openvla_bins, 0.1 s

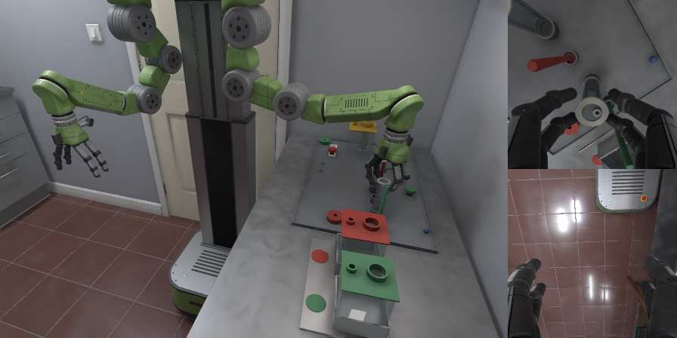R -546 -7 955, 1 86 52, 95 15 -27, 126, tips 18 -74 147, 18 74 147, -18 74 147, -18 -74 147. L 398 44 923, 1 86 51, 54 43 -73, 39, tips 19 27 147, 18 -28 146, -18 -27 146, -18 27 146. Base. Camera 1454, -1 -86 -52

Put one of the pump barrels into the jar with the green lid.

128 128 128 128 128 128 255 128 128 128 128 128 128 128 128 128 128 128 128 128 128 128 128 128 128 73 128 126 128 128 131 128 128 131 128 128 126 128 128 128 128
